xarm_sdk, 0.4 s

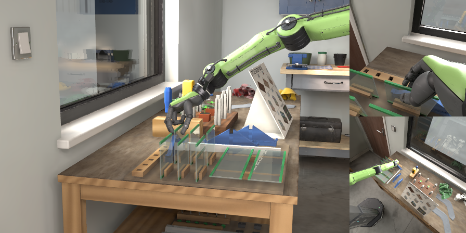R 204 -821 106, 44 11 -89, 19 -98 -3, 16, tips 15 31 125, 23 63 125, 6 62 126, -10 40 66. Base. Camera 1577 -163 451, -88 -43 -19, -44 90 0
arm.set_servo_cartesian([204.2, -821.3, 105.9, -178.4, -26.9, 10.3])
arm.set_gripper_position(142)
arm.move_thumb(15.3, 31.3, 124.7)
arm.move_index(23.3, 62.5, 125.5)
arm.move_middle(6.4, 62.2, 125.5)
arm.move_ring(-9.6, 40.3, 66.0)
base.move(0.0, 0.0, 0.0)

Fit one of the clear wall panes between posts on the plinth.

arm.set_servo_cartesian([204.0, -821.4, 106.1, -178.4, -26.8, 10.3])
arm.set_gripper_position(0)
arm.move_thumb(15.3, 41.8, 124.8)
arm.move_index(23.4, 53.1, 125.6)
arm.move_middle(6.4, 52.1, 125.6)
arm.move_ring(-9.6, 40.3, 65.9)
base.move(0.1, 0.0, 0.0)
